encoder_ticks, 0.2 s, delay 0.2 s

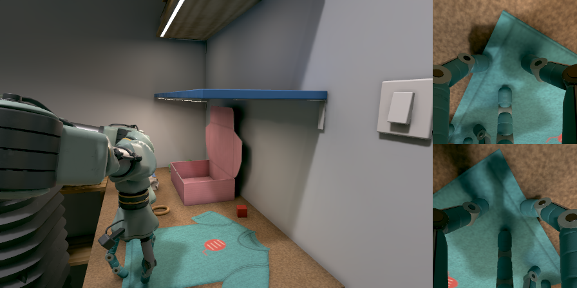R joints 97 41 -110 116 -118 87 109, 441 -183 17, 0 1 -100, -50 86 0, 41, tips 0 -29 147, 23 14 147, -25 14 146. L joints 78 9 -84 99 -141 118 110, 437 -33 16, 0 0 -100, 50 87 0, 42, tips 0 29 146, 24 -14 147, -25 -14 147. Torso joints 265. Base. Camera 484 -735 385, 22 96 -17, 97 -23 1
3149,2509,796,3363,705,3039,3288,41,0,-29,147,23,14,147,-25,14,146,2930,2150,1089,3176,438,3387,3296,42,0,29,146,24,-14,147,-25,-14,147,265,0,0,2048

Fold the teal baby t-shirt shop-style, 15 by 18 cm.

3145,2523,796,3416,687,3044,3328,43,0,-29,146,26,15,147,-25,15,146,2922,2152,1086,3226,429,3398,3332,44,0,29,147,28,-16,147,-25,-15,146,265,0,0,2048
